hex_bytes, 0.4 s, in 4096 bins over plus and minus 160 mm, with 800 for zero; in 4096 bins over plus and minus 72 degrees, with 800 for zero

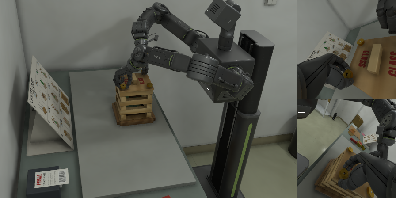R 14 727 1426, -1 100 2, 11 2 -99, 32, tips 13 17 104, 20 62 105, 5 61 105, -8 34 55, -18 33 49. L -72 732 1277, 1 100 -2, 93 -2 -37, 20, tips 12 -24 104, 20 -56 105, 4 -57 105, -8 -33 50, -18 -34 45. Base. Camera 1788, 3 53 85, 100 -5 0

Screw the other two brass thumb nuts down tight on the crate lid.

7F580682D8018034DC9BB8008008008008008008008008008008008008008008007F48037FF8057FFD33F098008008008008008008008008008017F47EC7FD7F47EB800800800
